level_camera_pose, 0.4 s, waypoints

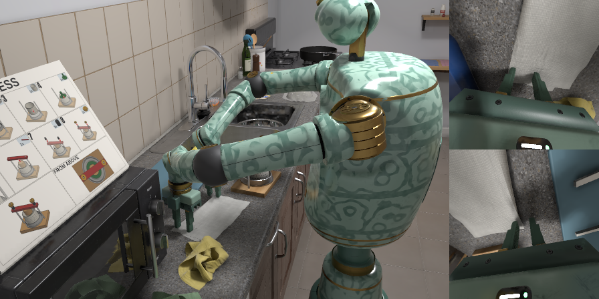R -62 706 1294, 7 99 12, -88 1 48, 23. L -148 712 1105, 0 100 -2, 83 -1 -56, 36. Base. Camera 726, -1 39 92, 100 4 0
R485676573507599512412501548023 L463678526500600498583499444036 B500500500

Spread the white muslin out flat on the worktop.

R483676575507599512412500548028 L462678527500600498583499444044
